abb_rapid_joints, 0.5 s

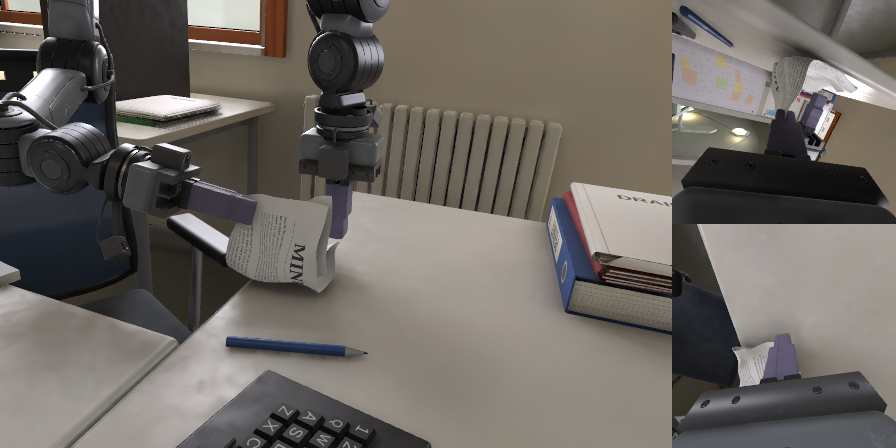R joints 77 -7 -112 55 -64 0 -110, 509 54 48, 3 3 -100, 100 -10 2, 0. L joints -2 -1 -70 84 74 -8 14, 411 -29 87, 98 9 -20, -12 98 -16, 2. Torso joints 420. Base. Camera 599 -557 291, -14 92 -36, 98 18 7
T_ROB_R: MoveAbsJ [77.2,-7.4,-111.9,54.9,-64.2,0.2,-109.6], vmax, fine, tool0;
T_ROB_R: g_MoveTo 0.0;
T_ROB_L: MoveAbsJ [-2.2,-1.2,-69.9,83.8,74.2,-7.6,14.3], vmax, fine, tool0;
T_ROB_L: g_MoveTo 1.8;
Set_torso [419.8];
Set_base [0.0,0.0,0.0];

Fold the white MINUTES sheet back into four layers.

T_ROB_R: MoveAbsJ [73.9,-10.3,-114.6,47.9,-62.3,1.8,-112.3], vmax, fine, tool0;
T_ROB_L: g_MoveTo 0.0;
Set_base [-0.1,-0.1,0.0];
